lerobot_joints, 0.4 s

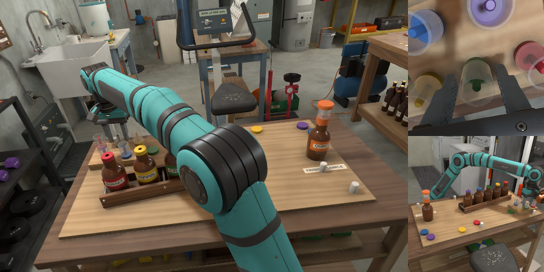R joints -48 29 64 0 87 40, 643 656 69, 0 0 -100, -14 99 0, 46. Camera -32 201 553, 81 18 -56, 15 -98 -8
{"j1.pos": -48.4, "j2.pos": 28.5, "j3.pos": 64.4, "j4.pos": -0.1, "j5.pos": 87.0, "j6.pos": 40.1, "grip.pos": 42}

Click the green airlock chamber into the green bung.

{"j1.pos": -48.5, "j2.pos": 28.5, "j3.pos": 65.5, "j4.pos": -0.1, "j5.pos": 85.8, "j6.pos": 40.2, "grip.pos": 42}
